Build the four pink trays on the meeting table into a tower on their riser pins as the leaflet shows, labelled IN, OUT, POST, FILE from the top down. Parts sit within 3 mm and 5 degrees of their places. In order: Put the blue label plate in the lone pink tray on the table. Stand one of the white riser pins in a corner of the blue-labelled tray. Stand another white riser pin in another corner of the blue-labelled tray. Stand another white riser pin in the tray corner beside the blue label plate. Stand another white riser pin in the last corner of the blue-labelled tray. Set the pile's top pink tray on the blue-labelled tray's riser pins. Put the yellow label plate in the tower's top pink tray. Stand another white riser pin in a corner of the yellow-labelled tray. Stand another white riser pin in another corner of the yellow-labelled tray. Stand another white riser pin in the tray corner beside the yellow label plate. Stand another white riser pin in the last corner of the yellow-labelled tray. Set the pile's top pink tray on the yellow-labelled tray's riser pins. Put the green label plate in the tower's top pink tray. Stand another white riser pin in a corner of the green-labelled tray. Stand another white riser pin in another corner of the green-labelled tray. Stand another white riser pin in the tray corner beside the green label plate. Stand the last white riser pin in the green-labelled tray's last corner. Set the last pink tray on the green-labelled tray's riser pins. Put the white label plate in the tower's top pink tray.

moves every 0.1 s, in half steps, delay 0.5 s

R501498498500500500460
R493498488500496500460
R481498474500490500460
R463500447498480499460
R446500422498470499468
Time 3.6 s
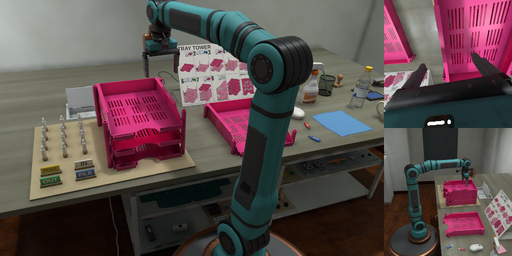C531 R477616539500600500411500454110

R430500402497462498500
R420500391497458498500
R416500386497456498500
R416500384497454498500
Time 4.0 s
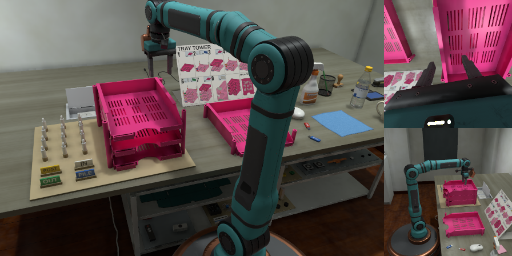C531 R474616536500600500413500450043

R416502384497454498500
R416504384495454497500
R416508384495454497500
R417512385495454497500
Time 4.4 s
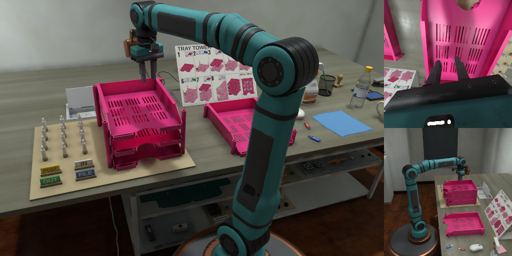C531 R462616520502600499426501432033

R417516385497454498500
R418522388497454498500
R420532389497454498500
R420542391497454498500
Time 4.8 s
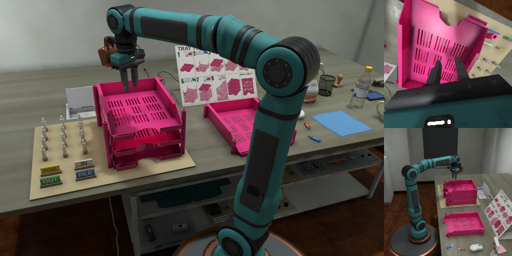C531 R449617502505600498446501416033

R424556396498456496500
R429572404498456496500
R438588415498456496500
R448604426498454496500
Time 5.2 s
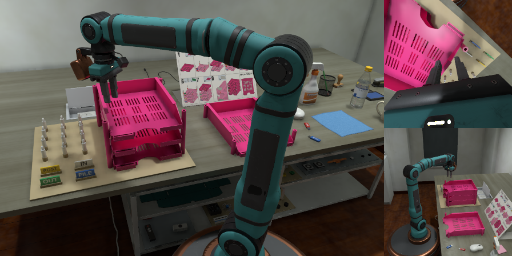C531 R436621484507600499469501405033

R458614440498454496500
R467624452499454497500
R475628465499456497500
R483628475499456497500
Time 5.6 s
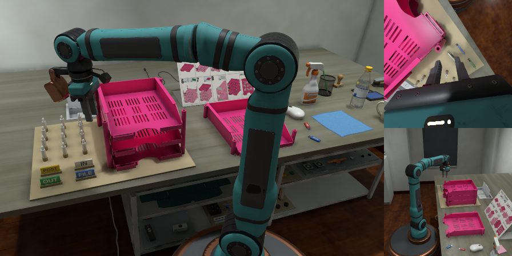C531 R424631468510599500493501400033

R491614485498464499500
R497590491500474500500
R500558496
hold
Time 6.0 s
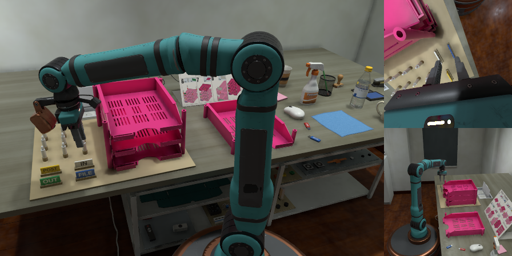C531 R417653459513599503522500402033

R503510499
hold
hold
hold
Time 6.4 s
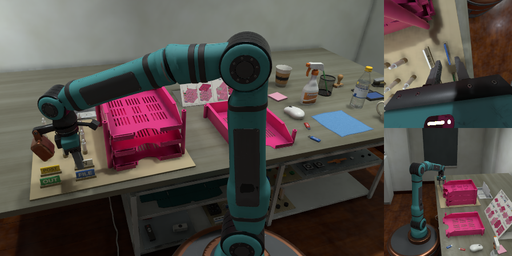C531 R416667458513599505535500406033

hold
hold
R503496499
R503494499
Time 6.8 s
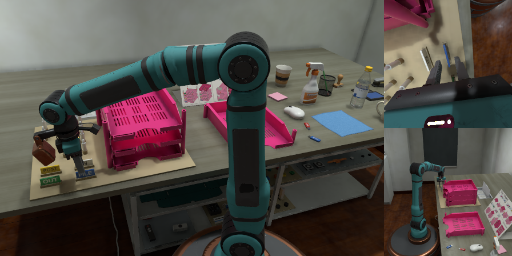C531 R416669458513599505535500406033

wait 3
R503500499
R503514499
R503528499
R501538498
R501536498
R501524498
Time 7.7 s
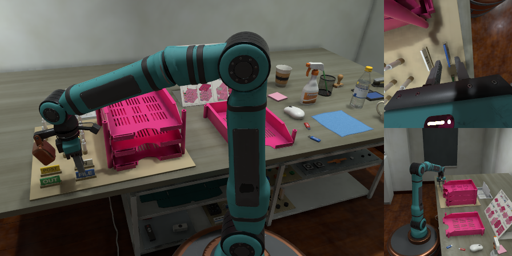C531 R416668458513599505535500406033

hold
R502502501
R503500499500500500468
R503498499
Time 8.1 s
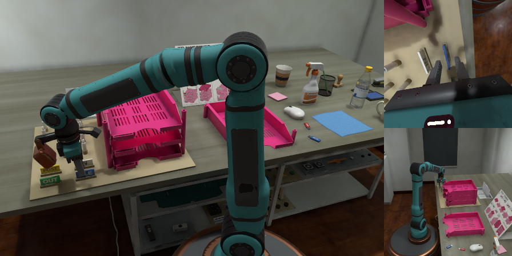C531 R416673458513599505535500406033

hold
hold
hold
hold
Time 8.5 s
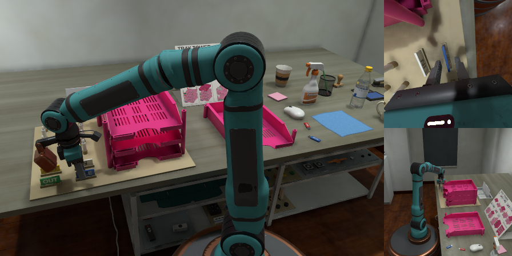C531 R416675458513599505535500406027

R503478499
R503454499
R503416499
R506386502
R511366502
R518354505
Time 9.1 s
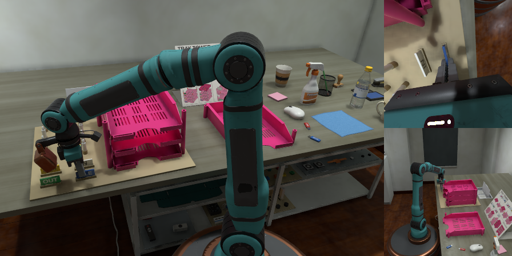C531 R416675458513599505535500406004

R529352507
R545356512
R569372518
R594394525
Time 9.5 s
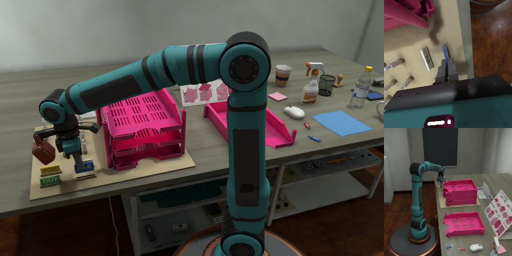C531 R416663458513599505535500406004

R617432533
R633466538
R640492541
R645506541501502498500
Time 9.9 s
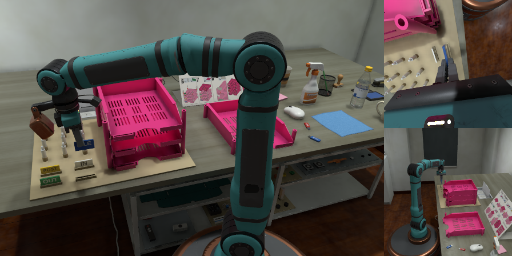C531 R421640459513599505535500406004

R648512540
R648514540
R648516540
R645518541
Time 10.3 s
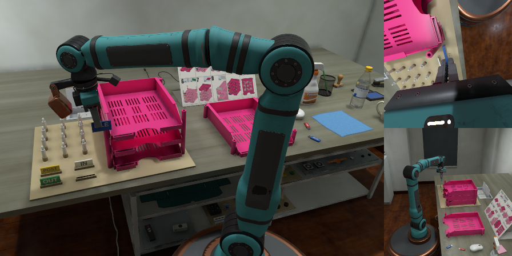C531 R441629466512599505535500406004

R645522541
R645524541
R645524541
R645526541
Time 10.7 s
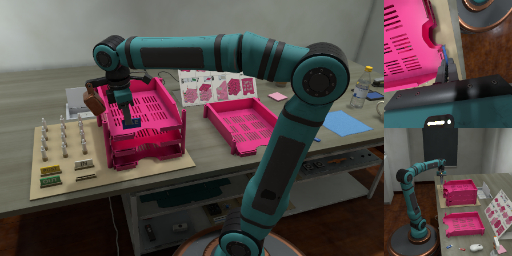C531 R462631472513599505534500406004

R643528540
R643530540501502498500
R639532540
R633534538
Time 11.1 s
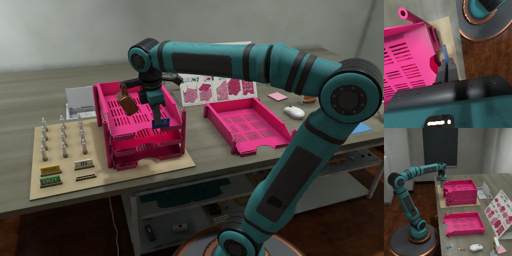C531 R484635479513599504534500406004

R626538536
R622540536
R620544535
R620548535
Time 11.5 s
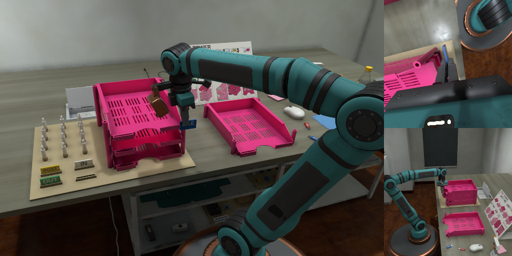C531 R507639485512599504534500406004

R619550534
R618556535
R616562534
R610574533
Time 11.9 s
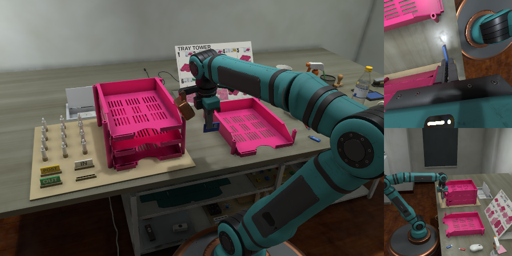C531 R527645491512599504534500406004

R600582529
R574582522
R545570515
R522546507
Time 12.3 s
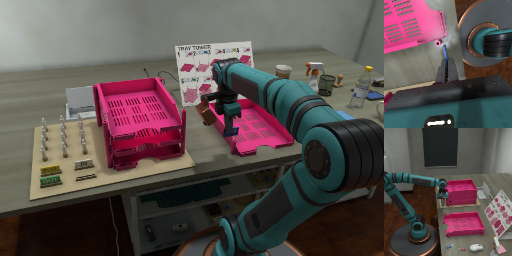C531 R546654497512599504534500406004

R508524503
hold
hold
hold
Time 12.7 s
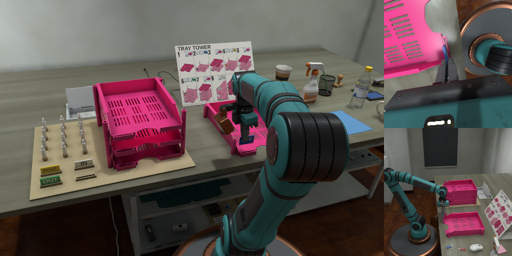C531 R560666501513599504533500406004

hold
hold
hold
R500500500
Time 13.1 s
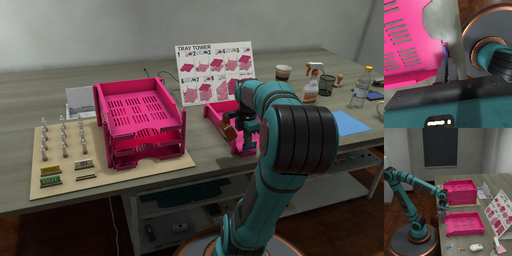C531 R562671502513599505534500406004

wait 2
R498504499
R498510499
R499516497
R501520498
R501522498
R500520500
R500514500
hold
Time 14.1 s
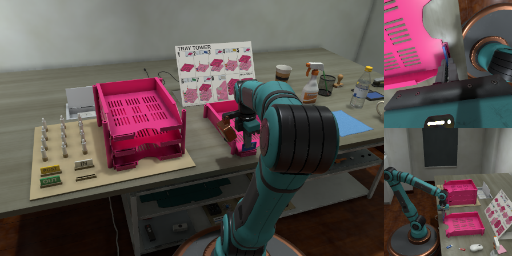C531 R562672502513599504534500406004

hold
hold
R501500498500502500522
hold
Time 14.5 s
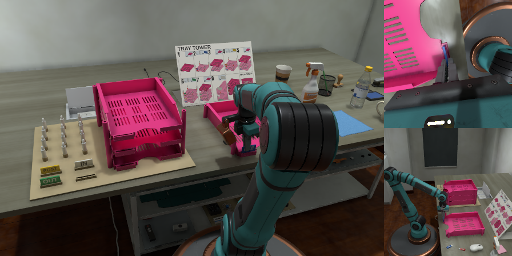C531 R562675502513599504534500406004

hold
hold
R500486500
R500466500
R491436499502504501516
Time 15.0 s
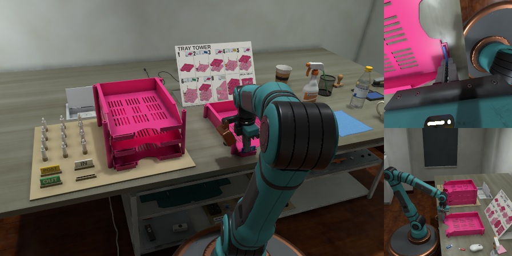C531 R562676502513599504533500406026

R476406496501510503500
R452388493501518503500
R430382491499526502500
R411386490499530502500
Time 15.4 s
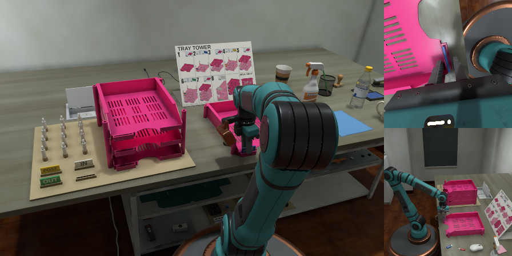C531 R562675502513599504533500406026

R398392489498532503500
R389398488500532504500
R381406485500532504500
R376414486500532504500
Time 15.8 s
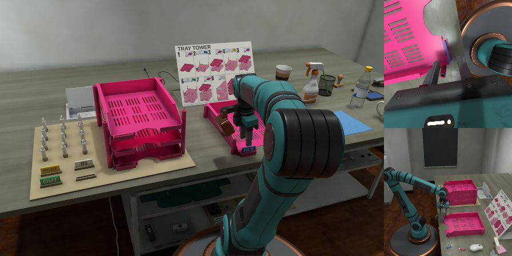C531 R557661501513599504527501404042

R369422485500530504500
R364432486498530506500
R361440484498532506500
R356450483498532506500
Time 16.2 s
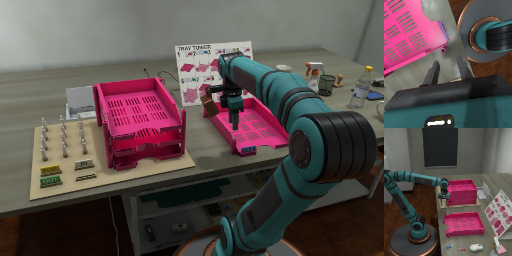C531 R541644500512599502510501400042

R353460484500532504500
R352468483500532504500
R349474483500532504500
R347480482500532504500
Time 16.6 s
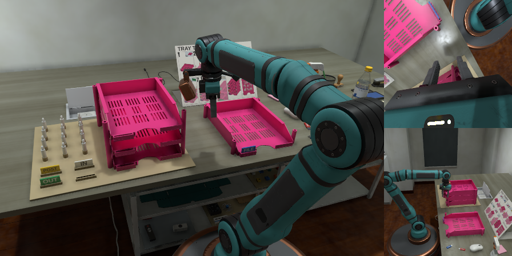C531 R521632497511599500493501400042

R347486482500532504500
R347492482500532504500
R347494482500532504500
R345498481500532504500
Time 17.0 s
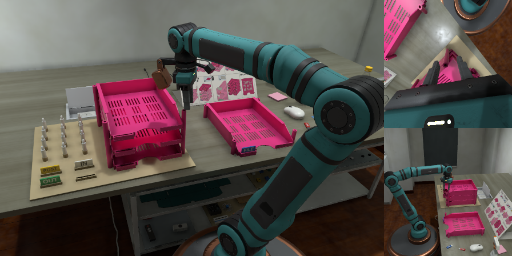C531 R498625495509600499476501403042

R345500481501532506500
R347506482502532504500
R347510482502532504500
R349516483501532503500
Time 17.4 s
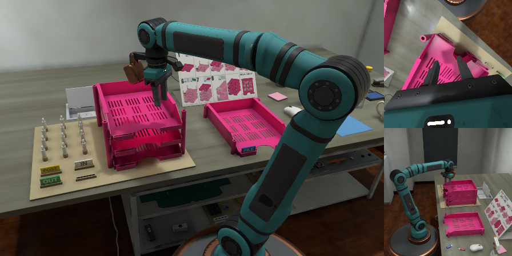C531 R474623492507600498459501409042

R348520485500532504500
R351528485500532504500
R353534484502532504500
R355544485502532504500
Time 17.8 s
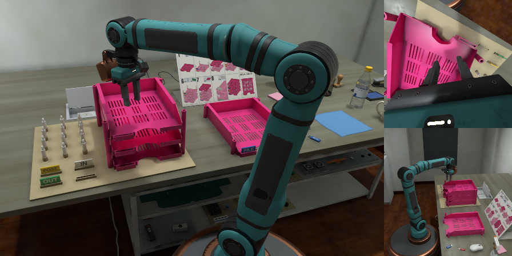C531 R450623490505600497444501417042

R358552484502532504500
R362562485502532504500
R368570486502532504500
R373578487502532504500
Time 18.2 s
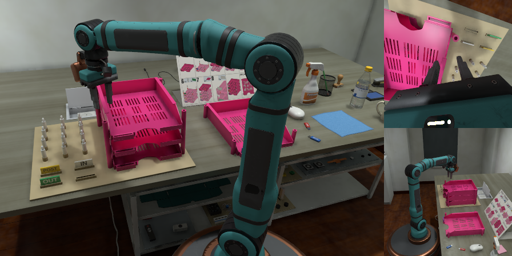C531 R426626487504600497430500429042

R379586489502532504500
R386592488503530502500
R397598490502530501500
R417594492502526501500
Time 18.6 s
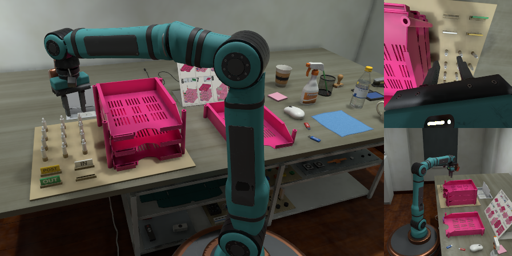C531 R403634485502600498419501442042

R445582493501520503500
R472558496
hold
R498512499
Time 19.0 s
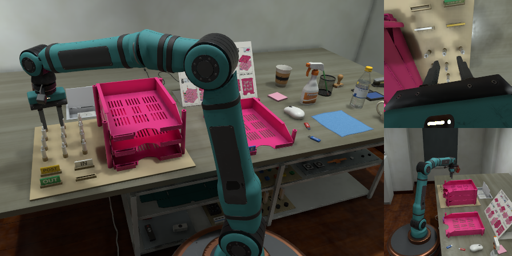C531 R384648483501600500410501457042

hold
hold
hold
hold
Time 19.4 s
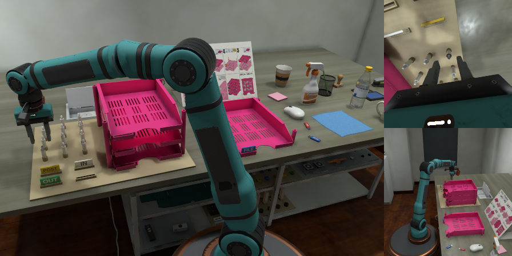C531 R374661482500600500406500467042

hold
R503496499
R503494499
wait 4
R503514499
